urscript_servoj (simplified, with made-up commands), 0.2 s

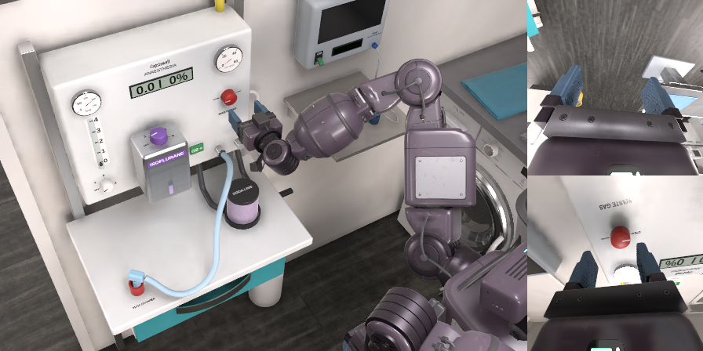R joints 55 146 -71 123 -151 80 -55, 340 -759 367, 1 -100 -1, 100 1 1, 62. L joints 155 46 -91 80 -42 102 -111, 530 -16 526, 0 0 -100, 0 100 0, 94. Torso joints 176. Camera 875 187 1364, -35 -56 -75, -87 49 4
right: servoj([0.9518, 2.5428, -1.2313, 2.1389, -2.6402, 1.3931, -0.9613])
right: rq_move(87)
left: servoj([2.7075, 0.8042, -1.5929, 1.4032, -0.7342, 1.7731, -1.9430])
left: rq_move(0)
set_torso([0.176])

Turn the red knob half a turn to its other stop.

right: servoj([0.9506, 2.5390, -1.2317, 2.1307, -2.6407, 1.3885, -0.9629])
